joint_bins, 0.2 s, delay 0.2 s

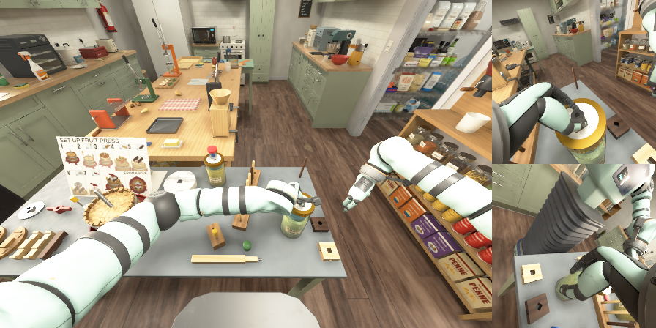R joints 38 69 -36 90 152 -119 -59, 383 -340 224, 1 0 -100, -57 82 0, 15, tips 13 20 104, 13 58 105, 5 37 62. L joints 63 8 -70 92 44 -79 125, 415 -195 215, -4 -53 -85, -100 8 0, 10, tips 13 -24 104, 13 -54 106, 5 -38 52. Torso joints 362. Base. Head 0 42. Camera 91 -3 698, 72 0 -69, 0 -100 0

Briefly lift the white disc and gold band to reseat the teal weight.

128 128 128 128 128 128 128 49 128 128 128 128 128 128 128 128 128 127 126 126 126 123 128 129 0 128 128 128 128 128 128 128 128 128 128 128 128 128 128 128
